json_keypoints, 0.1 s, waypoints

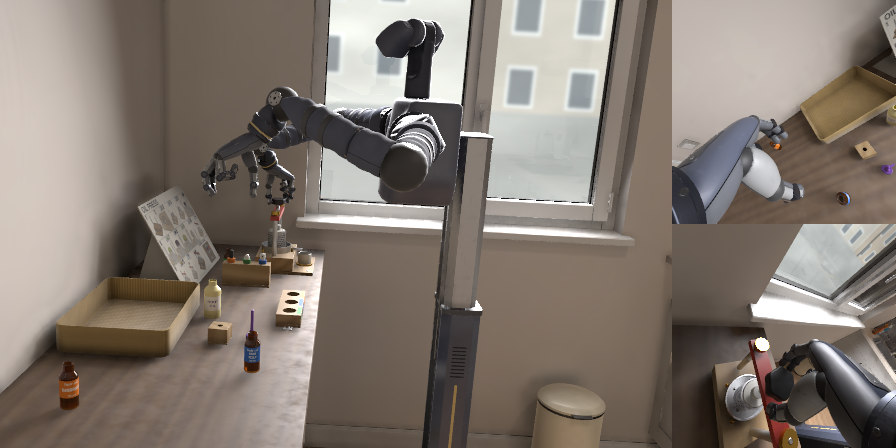R 440 -459 239, 0 0 -100, -72 -70 0, 58, tips 15 10 124, 24 83 125, 6 82 125, -10 40 61, -22 40 55. L 490 371 413, 0 0 -100, -100 0 0, 73, tips 15 -3 125, 24 -91 126, 7 -91 125, -10 -40 66, -22 -39 59. Base. Camera 298 1838 682, -3 -98 -22, -100 1 6
{"right": {"points": [440.0, -459.7, 358.8, 467.4, -432.2, 238.8, 411.8, -486.2, 238.8], "thumb": [14.9, 10.0, 124.2], "index": [24.0, 82.7, 125.4], "middle": [6.1, 82.3, 125.2], "ring": [-9.8, 40.4, 61.3], "little": [-22.0, 40.0, 54.6]}, "left": {"points": [489.8, 370.9, 533.2, 443.3, 371.1, 413.2, 536.1, 371.2, 413.2], "thumb": [15.0, -2.8, 124.7], "index": [24.0, -90.6, 125.6], "middle": [6.6, -90.7, 125.3], "ring": [-9.8, -40.1, 66.0], "little": [-21.5, -38.8, 59.5]}, "base": [0.0, 0.0, 0.000]}

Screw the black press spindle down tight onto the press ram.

{"right": {"points": [439.9, -459.3, 358.8, 449.1, -421.9, 238.8, 429.4, -496.2, 238.7], "thumb": [15.1, 11.1, 124.2], "index": [24.0, 82.8, 125.4], "middle": [6.0, 82.5, 125.2], "ring": [-9.8, 40.4, 63.9], "little": [-20.9, 38.8, 59.6]}, "left": {"points": [489.4, 371.8, 532.8, 443.0, 371.8, 412.6, 536.5, 371.4, 412.9], "thumb": [15.1, -2.2, 124.7], "index": [24.0, -90.8, 125.6], "middle": [6.6, -90.8, 125.3], "ring": [-9.9, -40.1, 65.7], "little": [-21.3, -38.7, 59.5]}, "base": [0.1, 0.0, 0.000]}
